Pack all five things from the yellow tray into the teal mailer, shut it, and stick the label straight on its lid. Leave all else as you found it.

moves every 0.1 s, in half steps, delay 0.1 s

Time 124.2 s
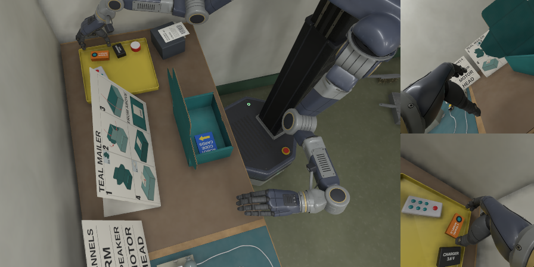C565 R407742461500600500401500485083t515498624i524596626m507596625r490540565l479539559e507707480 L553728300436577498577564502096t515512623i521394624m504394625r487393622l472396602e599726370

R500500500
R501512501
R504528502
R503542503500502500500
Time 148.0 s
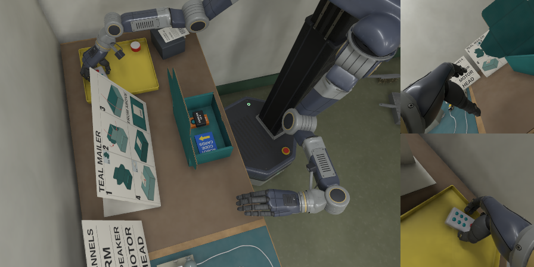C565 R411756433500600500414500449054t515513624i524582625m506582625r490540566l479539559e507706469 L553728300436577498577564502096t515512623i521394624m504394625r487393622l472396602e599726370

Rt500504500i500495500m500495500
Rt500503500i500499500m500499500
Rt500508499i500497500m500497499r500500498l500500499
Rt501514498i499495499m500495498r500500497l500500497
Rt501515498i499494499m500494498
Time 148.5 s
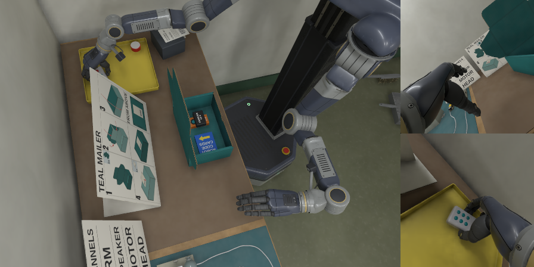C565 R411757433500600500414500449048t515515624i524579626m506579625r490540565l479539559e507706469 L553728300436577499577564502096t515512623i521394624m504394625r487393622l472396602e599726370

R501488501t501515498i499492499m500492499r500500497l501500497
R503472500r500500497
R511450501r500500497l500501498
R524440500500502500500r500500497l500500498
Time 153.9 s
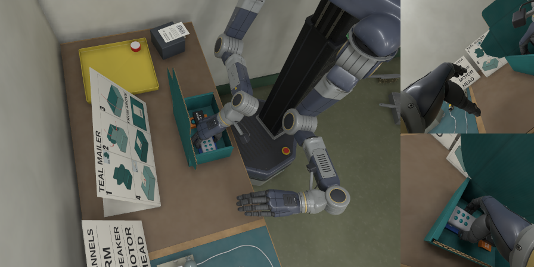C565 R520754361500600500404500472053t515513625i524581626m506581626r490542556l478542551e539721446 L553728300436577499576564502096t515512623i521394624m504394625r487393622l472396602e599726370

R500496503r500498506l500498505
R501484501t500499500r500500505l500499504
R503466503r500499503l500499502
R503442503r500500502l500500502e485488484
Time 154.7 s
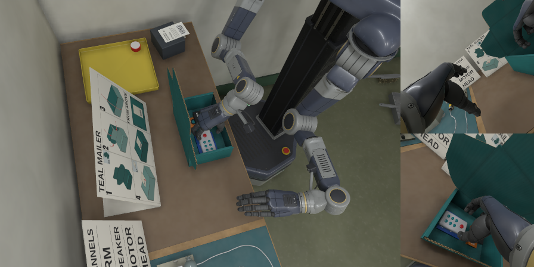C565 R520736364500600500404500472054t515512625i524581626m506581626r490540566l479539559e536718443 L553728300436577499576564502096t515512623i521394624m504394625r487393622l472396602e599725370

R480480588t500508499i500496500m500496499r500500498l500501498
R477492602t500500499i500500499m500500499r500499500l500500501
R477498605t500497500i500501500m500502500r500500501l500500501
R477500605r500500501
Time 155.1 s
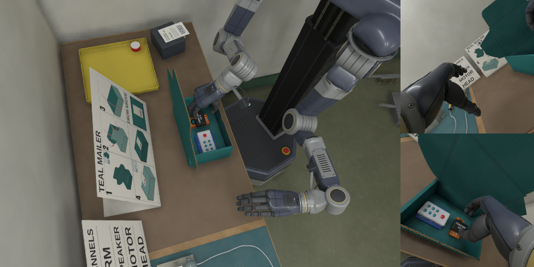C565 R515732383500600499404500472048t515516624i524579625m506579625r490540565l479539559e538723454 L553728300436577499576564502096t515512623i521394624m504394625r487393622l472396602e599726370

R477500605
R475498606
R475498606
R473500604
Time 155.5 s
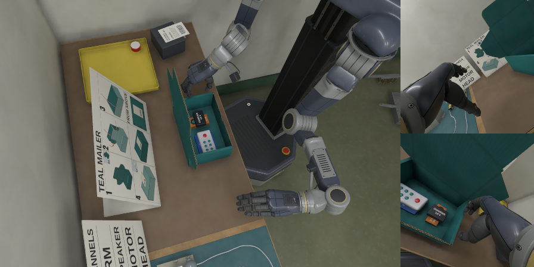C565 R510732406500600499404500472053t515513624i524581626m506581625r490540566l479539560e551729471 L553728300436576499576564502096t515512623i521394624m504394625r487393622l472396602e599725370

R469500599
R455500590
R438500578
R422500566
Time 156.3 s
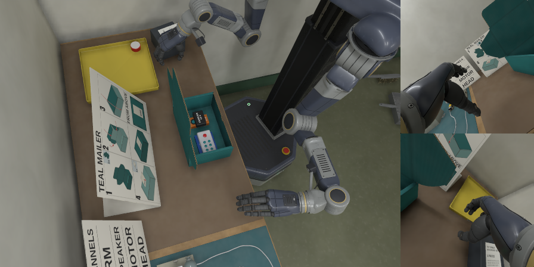C565 R481732440501600500404501472053t515513624i524581626m506581625r490540566l479539560e561730475 L553728300436577499577564502096t515512623i521394624m504394625r487393622l472396602e599725370

R410500555
R415504558e440492509
R421510564
R429518573
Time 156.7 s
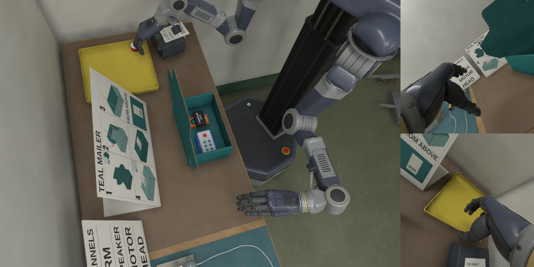C565 R461733452501600500404501472053t515513624i524581626m506581625r490540566l479539560e546728475 L553728300436577499577564502096t515512623i521394624m504394625r487393622l472396602e599726370

R438524578
R445526580
R453526576
R466522558
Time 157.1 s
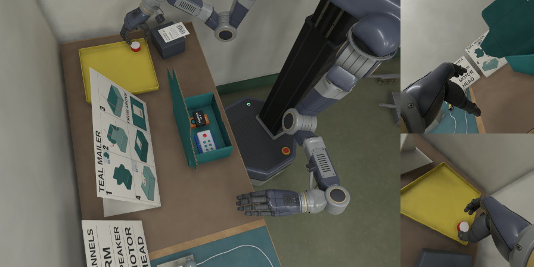C565 R447739469501600500404501472053t515513624i524581626m506581625r490540566l479539560e538726478 L553728300436577499577564502096t515512623i521394624m504394625r487393622l472396602e599726370

R479514536
R491504517
R500498506
hold
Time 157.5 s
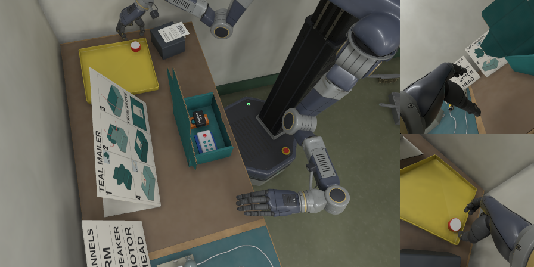C565 R442742476500600500404500472053t515513624i524581626m506581625r490540566l479539560e535725480 L553728300436577498577564502096t515512623i521394624m504394625r487393622l472396602e599726370

hold
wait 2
R501500499
R503500497
hold
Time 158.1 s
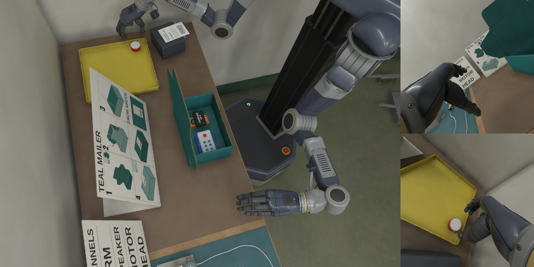C565 R443742476500600500404500472053t515513624i524581626m506581625r490540566l479539560e535725480 L553728300436577499577564502096t515512623i521394624m504394625r487393622l472396602e599726370

hold
hold
R501506501500508500500
R503518500500518500500
R503530497500526500500
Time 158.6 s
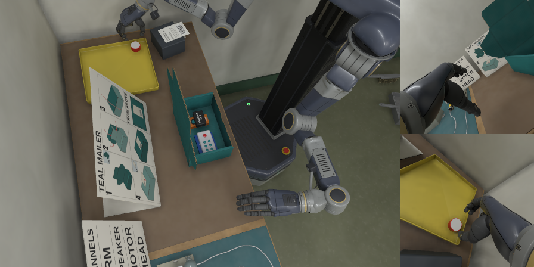C565 R443742476500600500403500474053t515513624i524581626m506581625r490540566l479539560e536725480 L553728300436577498577564502096t515512623i521394624m504394625r487393622l472396602e599726370

R503538497500532500500
R503542497500526500500
R504542499501516501500t500505500i500496500m500496500
R503534500501508501500t500506500i500495500m500495500
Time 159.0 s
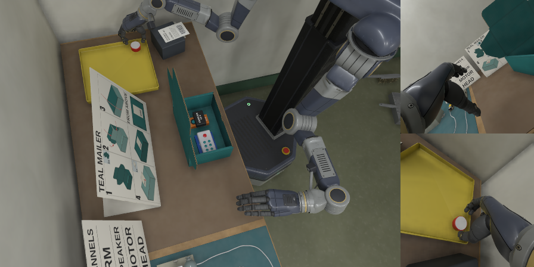C565 R443750475501600500400501494053t515513624i524581626m506581625r490540566l479539560e541727477 L553728300436577499577564502096t515512623i521394624m504394625r487393622l472396602e599726370

R501524501i500495500m500495500
R501512501t500504500i500495500m500495500
Rt500504500i500495500m500495500
Rt500504500i500494500m500495500
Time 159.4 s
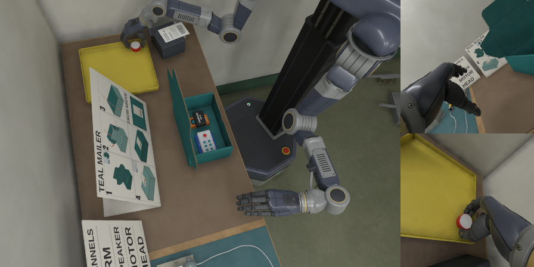C565 R443756475500600500400500498041t515518625i524575626m506575625r490540566l479539560e543728477 L553728300436577499577564502096t515512623i521394624m504394625r487393622l472396602e599726370

Rt500502500i500499500m500499500
Rt501508499i499497499m500497499r500500498l500500498
R500486500t501514497i499495498m500495498r500500497l501500497
R501472499t501515497i499493499m500494498r500500497
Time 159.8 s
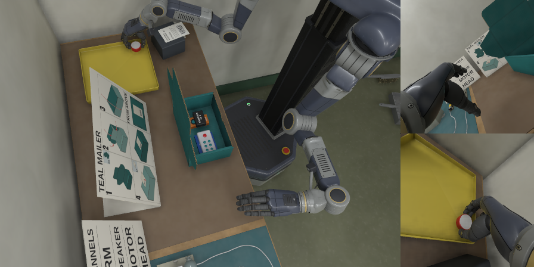C565 R443756475500600500400500498039t515519625i524573626m506573626r490540566l479539559e543728477 L553728300436577499577564502096t515512623i521394624m504394625r487393622l472396602e599726370

R507454496t501516497i499492499m500492498r500500497l501501497
R515444489500498500500t501515497r500500497
R531448472500496500500r500500497l500500498
R549460453499496499500r500500497l500500498
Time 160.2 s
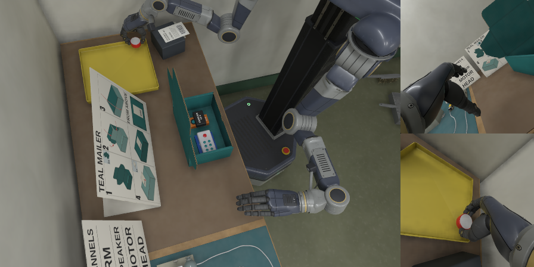C565 R444747474500600500400500497037t515520624i524572626m506573625r490540561l479540555e541727477 L553728300436577499577564502096t515512623i521394624m504394625r487393622l472396602e599726370

R564472439499496499500
R570482431500494500500r500501497l500501498
R573484428500492500500
R574484430500492500500
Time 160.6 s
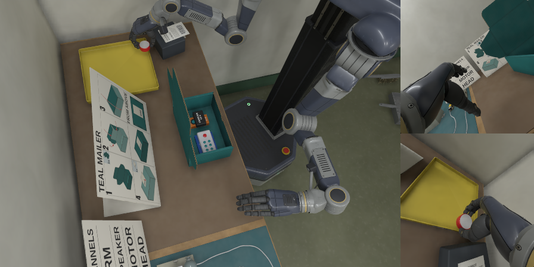C565 R457741461500600500400500494037t515520624i524572626m506573625r490540558l479540553e549729475 L553728300436577499577564502096t515512623i521394624m504394625r487393622l472396602e599726370

R572484431499494499500r499501499l500501499
R571484430499494499500
R573484428500492500500
R573486428500492500500r500501499l500500499
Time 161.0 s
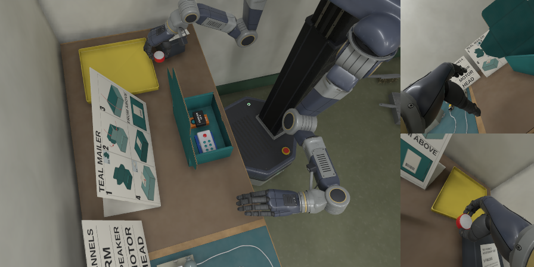C565 R473737445499600500401499488037t515520624i524572626m506573625r490542557l478542552e558730475 L553728300436577499577564502096t515512623i521394624m504394625r487393622l472396602e599726370

R573486428500494497500
R571484430500494497500
R570484428499492499500
R566486427499492499500
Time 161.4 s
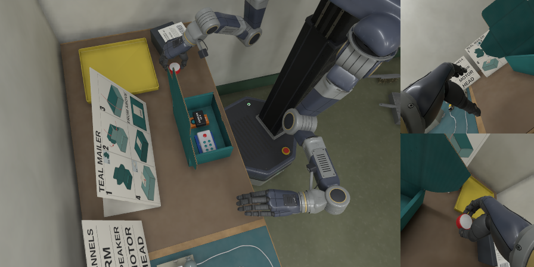C565 R490734429500600500401500483037t515520624i524572626m506573625r490542556l478542551e561730476 L553728300436577499577564502096t515512623i521394624m504394625r487393622l472396602e599726370

R557490420500494500500
R548492413500494500500
R541494408499492499500e432490462
R538496408499492499500
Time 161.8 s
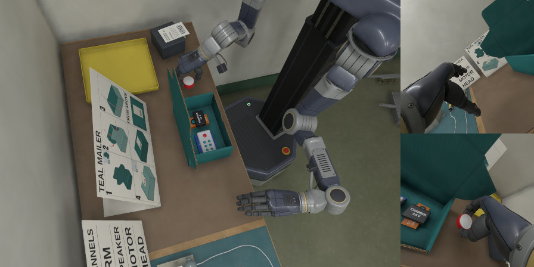C565 R502731411499600500402500478037t515520624i524572626m506573625r490542556l478542551e553729472 L553728300436577498576564502096t515512623i521394624m504394625r487393622l472396602e599726370

R537496412500494500500
R535494417500494500500
R527496438499494499500
R517498463
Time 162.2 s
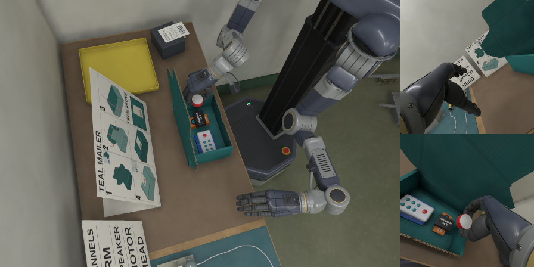C565 R511731391499600501404500474037t515520624i524572626m506573625r490542556l478542551e541726461 L553728300436577499577564502096t515512623i521394624m504394625r487393622l472396602e599726370

R508498485
hold
hold
hold
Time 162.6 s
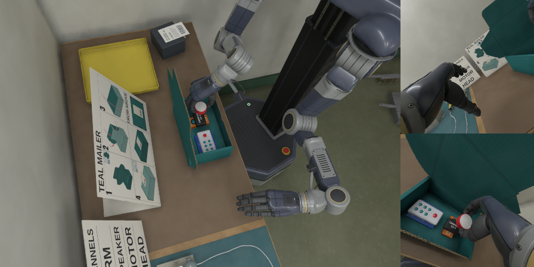C565 R513730385500600500404500472037t515520624i524572626m506573625r490542556l478542551e539724457 L553728300436577499576564502096t515512623i521394624m504394625r487393622l472396602e599726370

hold
hold
R500500506
hold
hold
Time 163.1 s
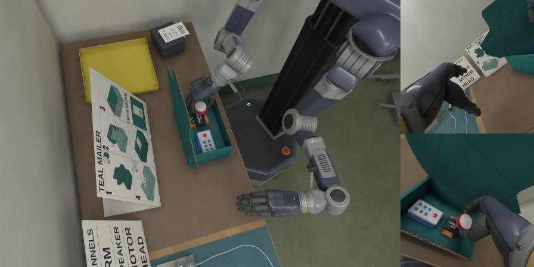C565 R513731386500600500404500472037t515520624i524572626m506573625r490542556l478542551e539724457 L553728300436577499576564502096t515512623i521394624m504394625r487393622l472396602e599726370

hold
R501512501
R501530501
R500546503
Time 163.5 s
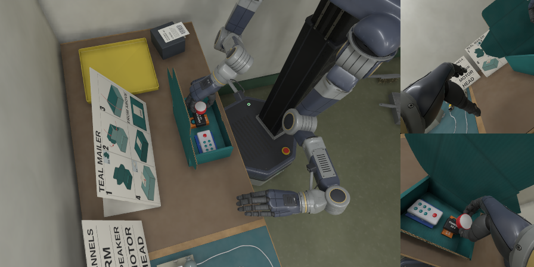C565 R513732386500600500404500472037t515520624i524572626m506573625r490542556l478542551e539725458 L553728300436577499576564502096t515512623i521394624m504394625r487393622l472396602e599726370

R500554503
R501548501
R501536501t500511498i500494499m500494498r500501500
R500524503t500504500i500498500m500498500r500501500
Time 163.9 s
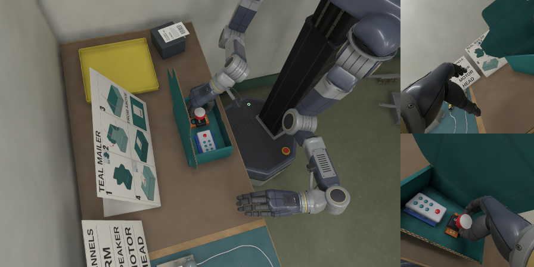C565 R513742386500600500404500472037t515520624i524572626m506573625r490542556l478542551e544727463 L553728300436577499576564502096t515512623i521394624m504394625r487393622l472396602e599726370

R500514503t500499500i500501500m500501500r500499500
Rt500498500i499502500m500502500r500499500
R501500501t500497500i500504500m500503500
Rt500496500i500504500m500504500
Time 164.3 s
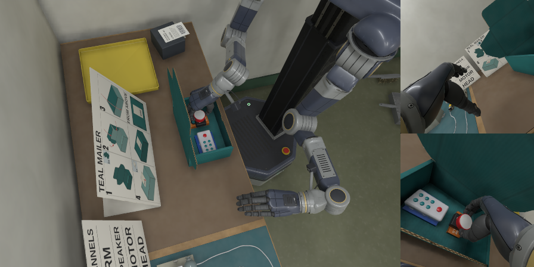C565 R513746386500600500404500472041t515518625i524574626m506574626r490542556l478542551e546728465 L553728300436577499576564502096t515512623i521394624m504394625r487393622l472396602e599726370

Rt500496500i500506500m500505500r500499504l500499504
Rr500499503l500499503
Rr500499507l501498505
R500494503l500500503
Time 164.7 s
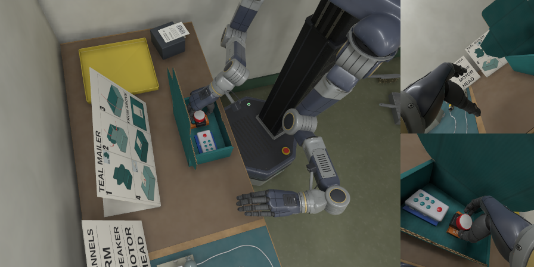C565 R513746386500600500404500472051t515514625i524580626m506580626r490541559l478541554e546728465 L553728300436577499576564502096t515512623i521394624m504394625r487393622l472396602e599726370

R500480503l500501503
R501462501r500500502l500500502
R501442501r500500502
R501434501
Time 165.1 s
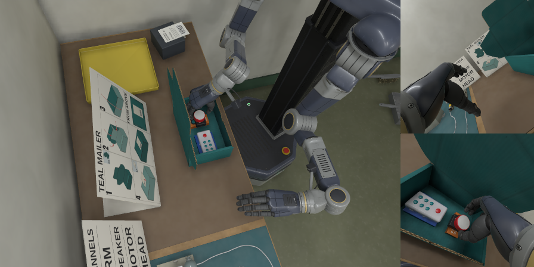C565 R513742386500600500404500472052t515513625i523581626m506580626r490540564l478540557e544727463 L553728300436577499576564502096t515512623i521394624m504394625r487393622l472396602e599726370

R500444503l501500501
R500462503r500500501
R503482503
R501494501l500499501
